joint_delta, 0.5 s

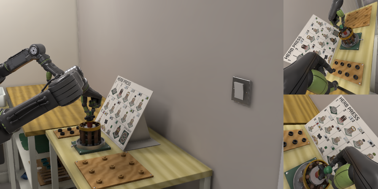R joints 125 32 -106 104 -89 61 -129, 489 -46 156, 1 0 -100, 91 42 1, 2, tips 14 35 123, 16 59 124, 7 44 63, -10 41 57, -22 41 52. L joints 114 66 -79 104 113 -82 -5, 424 245 215, 0 0 -100, -64 77 0, 12, tips 15 -28 124, 15 -66 126, 7 -43 74, -10 -40 66, -21 -39 60. Torso joints 291. Base. Camera -75 -1425 614, 50 83 -24, 86 -52 0

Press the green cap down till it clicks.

R499498499500503503499505t500495500i500504500m500499501r500500501l501500500 L500500500499500500500499t500500500i500500500m500500500r500500500l500500500 B500500500
